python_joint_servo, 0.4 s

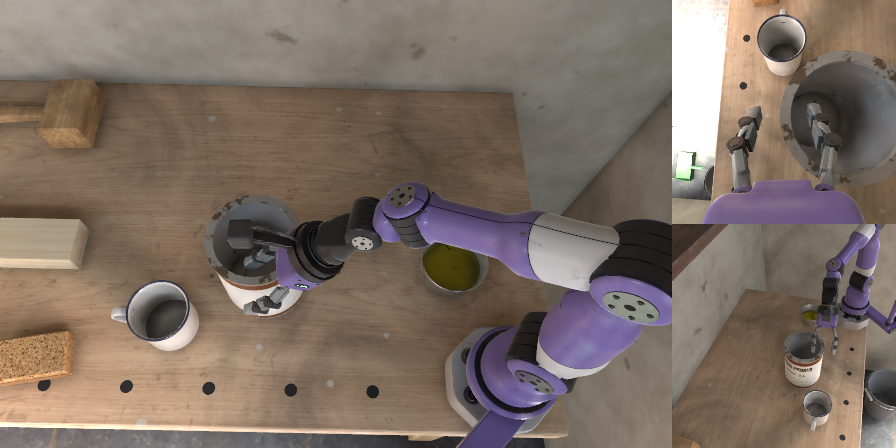R joints -14 -2 127 -23 19 159, 306 179 159, 41 49 -77, 77 -64 0, 50. Camera 80 266 799, 30 -31 -90, -69 -72 2
arm.servo_j([-0.247, -0.034, 2.217, -0.410, 0.333, 2.779])
arm.gripper.move(0.050)

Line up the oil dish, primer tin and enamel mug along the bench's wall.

arm.servo_j([-0.246, -0.028, 2.223, -0.408, 0.323, 2.773])
arm.gripper.move(0.010)
